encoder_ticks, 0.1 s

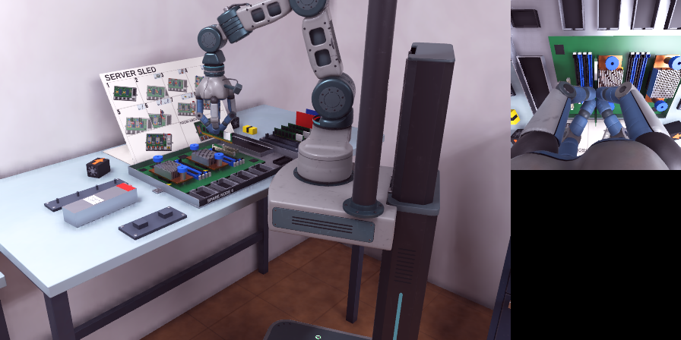R joints 85 -90 9 111 1 60 -15, 414 -138 123, 0 -1 -100, 94 34 0, 4, tips 0 -12 156, 11 0 156, 0 11 157, -12 0 156. Torso joints 583. Base. Camera -149 1161 584, 30 -87 -39, -95 -32 0
3014,1026,2153,3313,2055,2729,1876,4,0,-12,156,11,0,156,0,11,157,-12,0,156,583,0,0,2048

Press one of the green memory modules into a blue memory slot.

2930,1021,2195,3275,2047,2721,1970,0,0,9,142,-20,0,132,0,-22,131,20,0,132,583,0,0,2048
